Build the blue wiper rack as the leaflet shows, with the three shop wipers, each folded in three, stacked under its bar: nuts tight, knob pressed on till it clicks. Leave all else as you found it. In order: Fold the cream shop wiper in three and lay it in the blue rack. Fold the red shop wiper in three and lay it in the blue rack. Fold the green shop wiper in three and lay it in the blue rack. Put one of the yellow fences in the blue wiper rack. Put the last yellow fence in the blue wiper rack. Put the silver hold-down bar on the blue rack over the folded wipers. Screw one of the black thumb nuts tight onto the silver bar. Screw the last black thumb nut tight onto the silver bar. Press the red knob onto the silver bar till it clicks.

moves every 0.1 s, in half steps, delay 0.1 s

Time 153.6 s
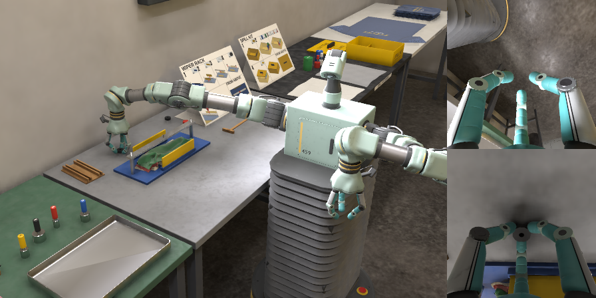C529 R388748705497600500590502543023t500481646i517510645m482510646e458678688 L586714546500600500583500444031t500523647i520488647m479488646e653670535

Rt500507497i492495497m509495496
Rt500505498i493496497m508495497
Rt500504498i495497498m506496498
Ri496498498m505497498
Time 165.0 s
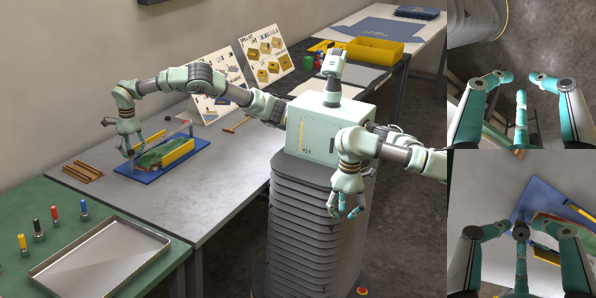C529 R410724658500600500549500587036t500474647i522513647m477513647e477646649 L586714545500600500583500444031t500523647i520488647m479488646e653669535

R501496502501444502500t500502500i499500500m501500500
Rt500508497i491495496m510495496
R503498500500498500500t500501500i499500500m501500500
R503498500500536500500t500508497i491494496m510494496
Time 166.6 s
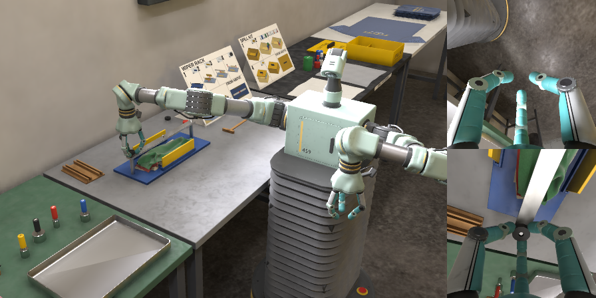C529 R410724658500600500570500428023t500480646i517510645m483510646e476663635 L586714545500600500583500444031t500523647i520488647m479488646e653669535

R501498502500642500500m510491494
R501496502500642500500
R501496504500642500500i488495495m509491495
R501498504500640500500t500509496
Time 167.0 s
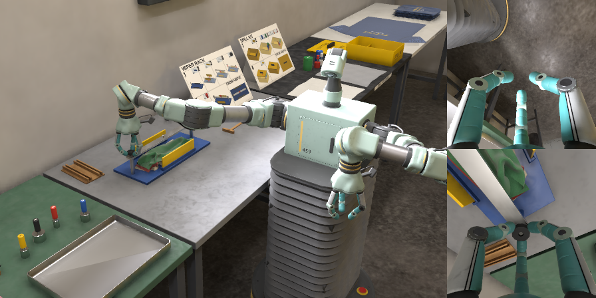C529 R410724658500600500488500401023t500480646i517510645m483510646e475672632 L586714545500600500583500444031t500523647i520488647m479488646e653669535

R501498504500640500500
R502498503500642500500
R504498505500642500500e487550509
R504498505498642501500i489495495
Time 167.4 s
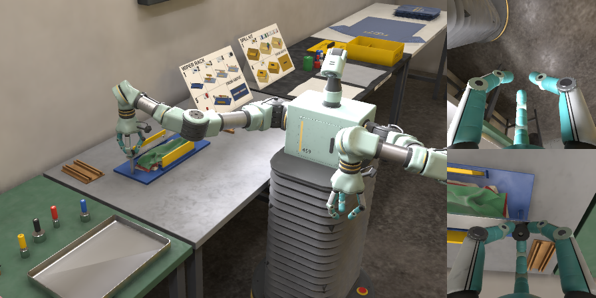C529 R410724657500600500410500457023t500480646i517510645m483510646e472683632 L586714545500600500583500444031t500523647i520488647m479488646e654669535

R504496505498640501500t500508496i490495495
R504496505500640500500
R502498503500638500500e489528513
R502498503500636500500i489495495m510492494e493516510
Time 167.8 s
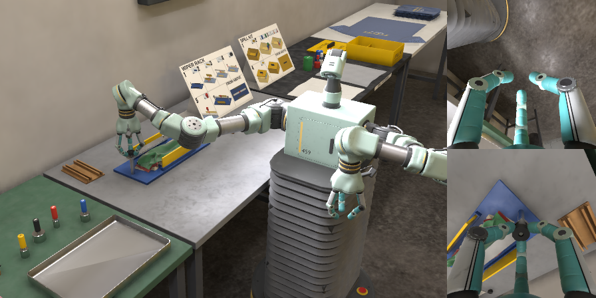C529 R410724658500600500410500543023t500480646i517510645m483510646e470691634 L586714546500600500583500444031t500523647i520488647m479488646e654670535

R505496504498634501500t500510496i488494494m511491493
R504498502498608501500t500505498i494497497m506495497
R504496502500564500500t500501500i499500500m500500501
Rt500498500i501501500m498501500
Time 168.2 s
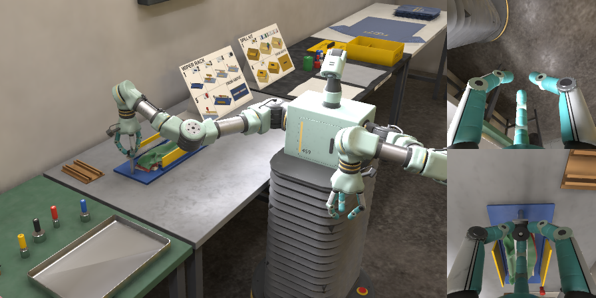C529 R410724658500600500464500593024t500479646i517510645m483510645e469694635 L586714546500600500583500444031t500523647i520488647m479488646e653670535

Rt500497500i502502500m497501500
Rt500496500i503502500m496501500
Rt500495500i504503500m495502500
Ri504503500m495503500
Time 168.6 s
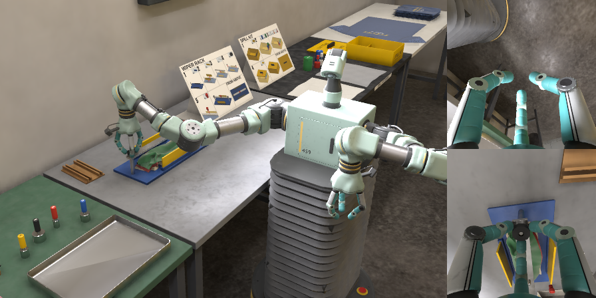C529 R410724658500600501469499595031t500476646i520512646m480511646e469695636 L586714546500600500583500444031t500523647i520488647m479488646e653670535

Ri503502501
R503496500500474500500t500498501i502501501m498502501e506480491
R503496500500428500500m499501501
R502496499498386501500i501500500
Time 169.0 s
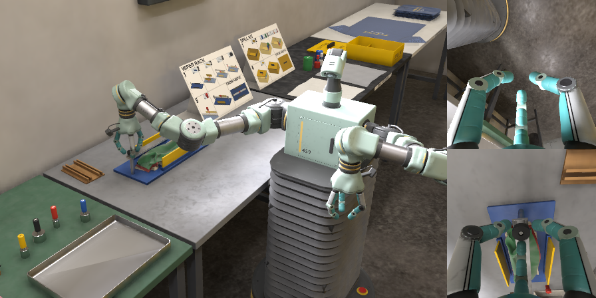C529 R410724658500600500460500592040t500472646i524514646m476514646e469694635 L586714546500600500583500444031t500523647i520488647m479488646e653669535

R501498502500368500500
R501496502500364500500
R500496500500364500500
R503496500500364500500e514448492
